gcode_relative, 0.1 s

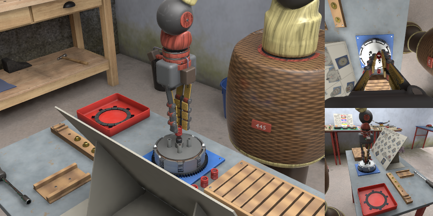R 454 -130 107, -1 0 -100, -98 17 1, 17. Camera 1154 331 620, -71 -51 -49, -57 82 -3

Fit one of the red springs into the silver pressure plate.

G91 G1 X-0.1 Y-0.6 Z-0.5 A0.0 B0.0 C0.0 S12.0
